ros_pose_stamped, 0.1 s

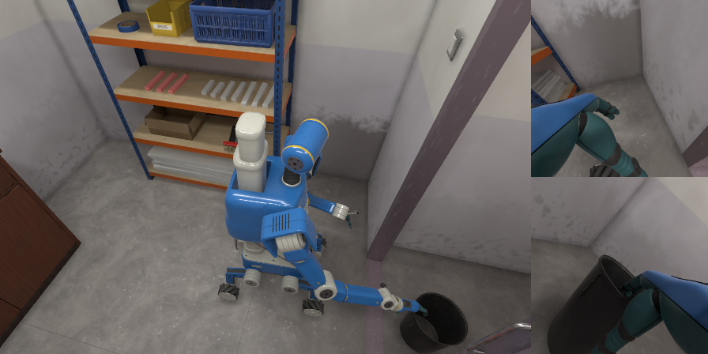R 706 -202 244, 36 1 -93, 93 3 36, 96, tips 16 -12 123, 21 106 124, 4 106 126. L 378 215 364, 43 -3 -90, 25 -96 15, 96, tips 15 12 123, 21 -106 124, 4 -106 125. Base. Camera 101 -804 1733, -13 67 -73, 98 18 -1
right_pose: {position: {x: 0.7056, y: -0.2025, z: 0.2441}, orientation: {x: 0.683, y: 0.707, z: 0.130, w: 0.126}}
right_gripper: {position: 0.0960}
right_thumb: {thumb_x: 0.0155, thumb_y: -0.0121, thumb_z: 0.1230}
right_index: {index_x: 0.0212, index_y: 0.1059, index_z: 0.1241}
right_middle: {middle_x: 0.0035, middle_y: 0.1060, middle_z: 0.1256}
left_pose: {position: {x: 0.3783, y: 0.2151, z: 0.3639}, orientation: {x: 0.965, y: 0.141, z: 0.216, w: 0.047}}
left_gripper: {position: 0.0960}
left_thumb: {thumb_x: 0.0152, thumb_y: 0.0120, thumb_z: 0.1231}
left_index: {index_x: 0.0212, index_y: -0.1056, index_z: 0.1242}
left_middle: {middle_x: 0.0041, middle_y: -0.1062, middle_z: 0.1253}
base: {forward: 0.0000, left: 0.0000, turn_left: 0.000}

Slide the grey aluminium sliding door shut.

right_pose: {position: {x: 0.6986, y: -0.2023, z: 0.2794}, orientation: {x: 0.683, y: 0.708, z: 0.131, w: 0.126}}
right_thumb: {thumb_x: 0.0156, thumb_y: -0.0117, thumb_z: 0.1234}
right_index: {index_x: 0.0212, index_y: 0.1061, index_z: 0.1244}
right_middle: {middle_x: 0.0036, middle_y: 0.1063, middle_z: 0.1255}
left_thumb: {thumb_x: 0.0151, thumb_y: 0.0119, thumb_z: 0.1231}
base: {forward: 0.0002, left: 0.0001, turn_left: 0.000}
